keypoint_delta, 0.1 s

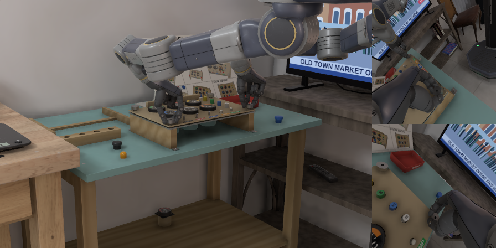R 205 411 1689, -1 100 2, 65 0 76, 8, tips 17 36 122, 23 51 122, 5 66 126, -10 43 56, -22 42 51. L -45 412 1498, 1 100 0, -95 1 -30, 14, tips 23 -31 124, 22 -65 126, 7 -55 124, -10 -43 56, -22 -42 51. Base. Camera 500, 0 27 96, 100 -1 0

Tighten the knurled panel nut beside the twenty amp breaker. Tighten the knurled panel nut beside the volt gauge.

R504499498507499503497500491t502526488i498493497m500479492r500500500l500500500 L502499498512499504486500495t489468485i499523492m499507496r500501500l501501501 B500500500
